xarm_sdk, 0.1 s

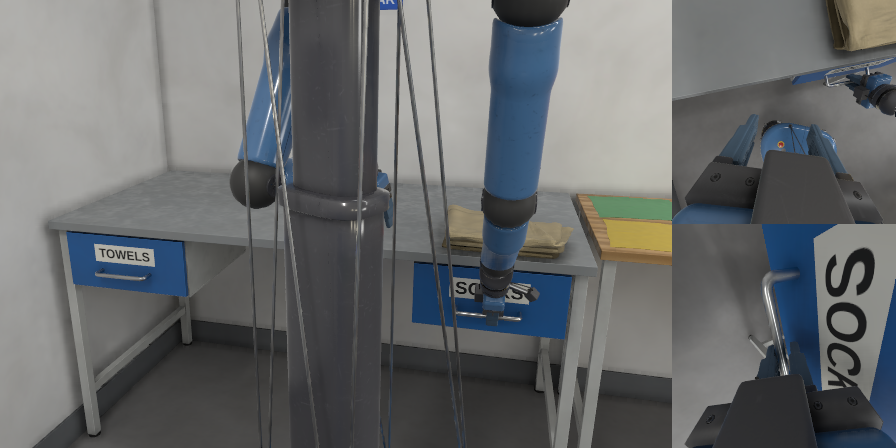R 494 -11 633, 46 21 -86, 78 36 51, 19. L 309 223 893, 38 0 -93, 5 -100 2, 70. Base. Camera -849 -611 1319, 74 61 -30, 64 -77 0
right.set_servo_cartesian([493.6, -11.5, 632.7, 149.4, 0.2, 114.9])
right.set_gripper_position(168)
left.set_servo_cartesian([308.9, 223.3, 892.8, 179.1, -22.2, 3.1])
left.set_gripper_position(637)
base.move(0.0, 0.0, 0.0)

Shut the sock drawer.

right.set_servo_cartesian([495.7, -10.4, 632.4, 149.1, 0.0, 114.6])
right.set_gripper_position(223)
left.set_servo_cartesian([309.7, 223.6, 892.7, 179.0, -22.1, 3.1])
base.move(0.1, 0.0, 0.0)
